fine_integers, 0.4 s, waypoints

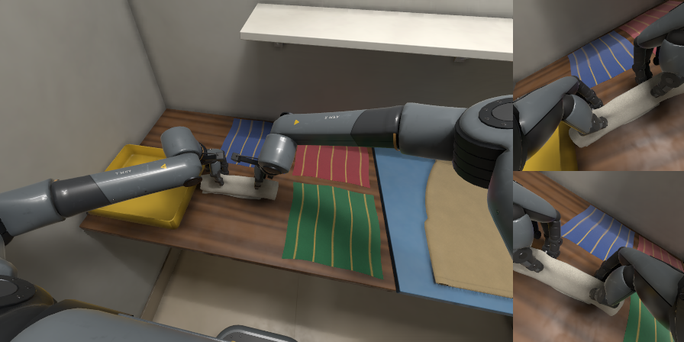R 548 95 55, -17 19 -97, 99 2 -17, 9, tips 17 30 123, 24 55 125, 6 57 124, -13 42 61. L 540 209 53, -16 -22 -96, -99 -3 17, 10, tips 17 -31 124, 24 -57 126, 6 -57 124, -13 -41 61. Base. Head 11 50. Camera 125 15 627, 62 13 -77, 20 -98 0
54765,9510,5536,-20388,-20464,-224,887,1689,3041,12309,2420,5495,12462,560,5660,12400,-1335,4157,6083,54049,20945,5326,20773,-19767,570,1009,1686,-3069,12367,2439,-5730,12553,560,-5725,12431,-1333,-4148,6129,0,0,0,1994,8805

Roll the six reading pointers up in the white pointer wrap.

56046,9487,4881,-20595,-20812,-807,57,1753,3367,12234,2434,5250,12382,560,5615,12385,-1350,4138,6021,55273,20914,4686,21045,-20026,1106,0,1754,-3612,12284,2447,-5300,12423,560,-5560,12357,-1350,-4144,6051,-12,1,1,1995,8813
